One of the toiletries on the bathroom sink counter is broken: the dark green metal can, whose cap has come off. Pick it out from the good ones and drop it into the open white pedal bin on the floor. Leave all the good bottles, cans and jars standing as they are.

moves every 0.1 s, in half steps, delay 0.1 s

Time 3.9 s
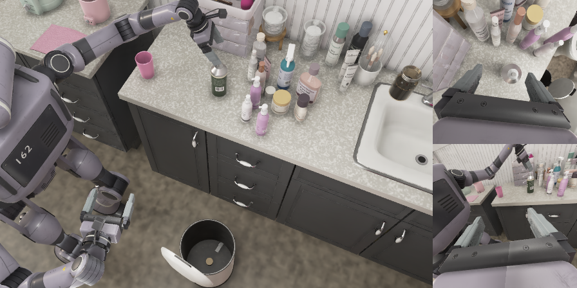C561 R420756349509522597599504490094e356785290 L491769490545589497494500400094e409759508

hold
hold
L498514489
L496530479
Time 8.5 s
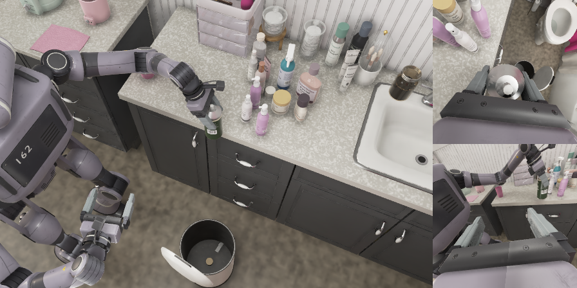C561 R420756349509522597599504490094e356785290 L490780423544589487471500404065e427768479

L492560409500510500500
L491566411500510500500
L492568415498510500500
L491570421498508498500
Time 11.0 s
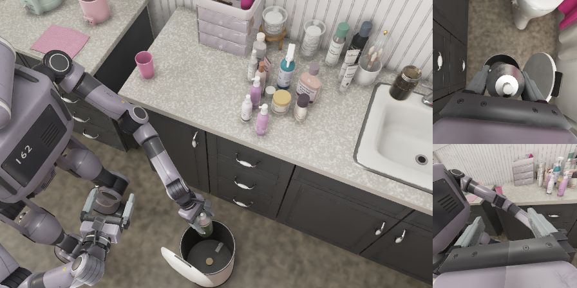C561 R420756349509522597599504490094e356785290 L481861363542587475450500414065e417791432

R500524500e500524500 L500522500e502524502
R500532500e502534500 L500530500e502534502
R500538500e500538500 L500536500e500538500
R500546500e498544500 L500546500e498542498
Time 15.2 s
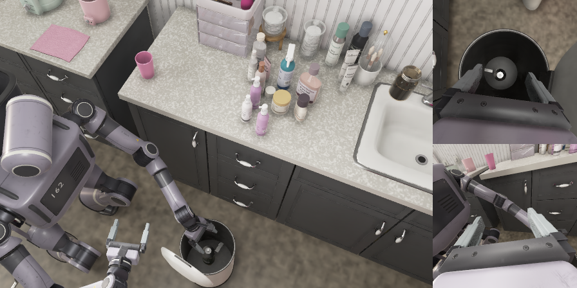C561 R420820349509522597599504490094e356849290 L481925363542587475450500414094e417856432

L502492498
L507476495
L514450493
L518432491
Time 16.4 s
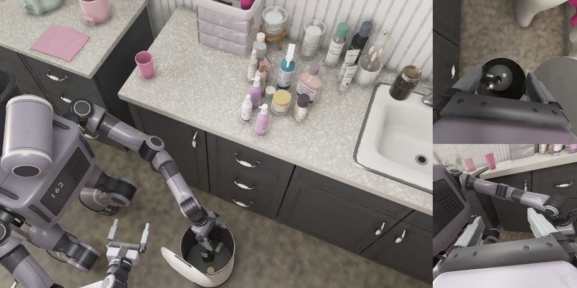C561 R420820349509522597599504490094e356849290 L491889357542587475450500414094e426841430

L505482497
hold
hold
hold
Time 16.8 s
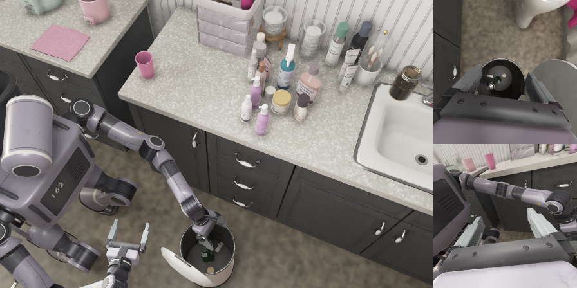C561 R420820349509522597599504490094e356849290 L491885356542587475450500414094e426838429

hold
hold
hold
hold
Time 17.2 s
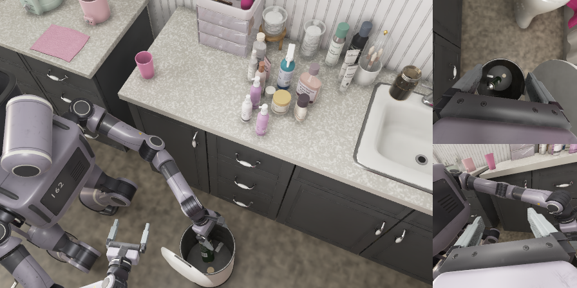C561 R420820349509522597599504490094e356849290 L491885356542587475450500414094e426838429

hold
hold
hold
hold
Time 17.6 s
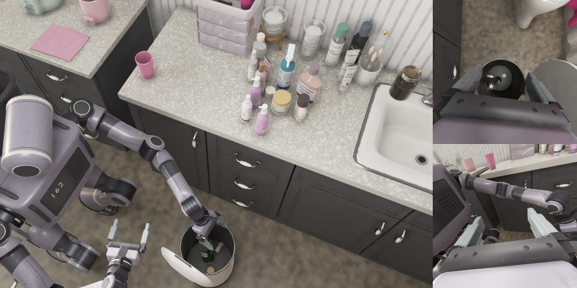C561 R420820349509522597599504490094e356849290 L491885356542587475450500414094e426838429

done
